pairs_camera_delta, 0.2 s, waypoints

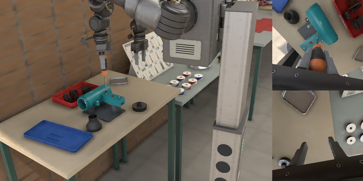R 24 -172 1802, 4 90 44, 60 -37 71, 56. L -160 -123 1497, 4 90 43, -8 -43 90, 29. Base. Camera 791, -4 -90 -44

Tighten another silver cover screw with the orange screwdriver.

R: position x=-1 y=-1 z=+0 rotation rx=-0.1 ry=+0.0 rz=+0.0 | L: position x=+0 y=+1 z=+2 rotation rx=+2.6 ry=+49.1 rz=+24.4 grip=-29 | base forward=+0 left=+0 turn_left=+0.0
